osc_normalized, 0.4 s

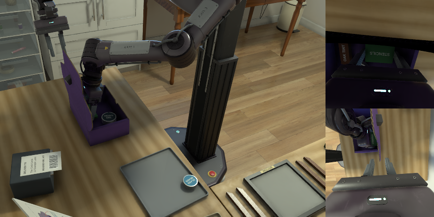R 597 -58 1030, -4 37 -93, 100 1 -4, 31. L 547 67 833, 22 1 -98, 2 -100 -1, 84. Base. Camera 788 1008 1623, -41 -66 -63, -88 48 7

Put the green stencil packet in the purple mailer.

[0.000, 0.000, 0.000, 0.000, 0.000, 0.000, 0.43, 0.007, 0.001, -0.073, -0.006, -0.005, 0.000, -0.80, 0.000, 0.000, 0.000]
